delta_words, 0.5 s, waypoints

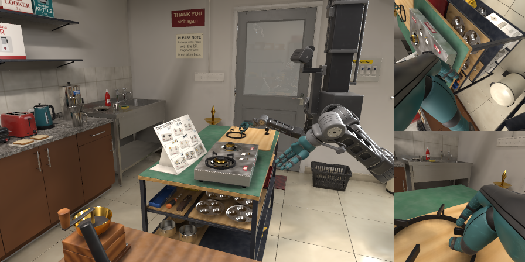R 376 585 2191, -60 79 9, -28 -31 91, 12, tips 15 28 124, 15 67 125, 6 44 74, -10 41 66. L 332 391 933, -75 64 -17, -12 -38 -92, 96, tips 15 12 123, 21 -106 124, 4 -106 125, -13 -107 122. Base. Camera 1496, 0 26 97, 100 0 0

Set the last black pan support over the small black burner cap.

R down 8 close 6t500504500i500495500m499500499r500500500 L right 0 B500500500
